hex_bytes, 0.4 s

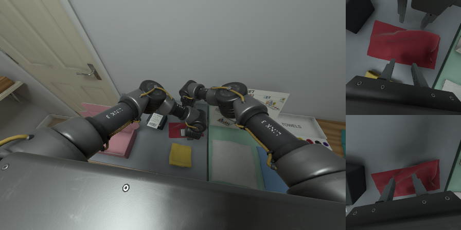R 90 706 445, 0 100 0, 100 0 5, 44. L 97 710 330, -2 93 38, 100 0 5, 44. Base. Head 8 56. Camera 783, 0 83 56, 100 0 0

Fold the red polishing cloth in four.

7F980DA797F28D67FF99E7C47FAA457E897381A9A3800800800800800
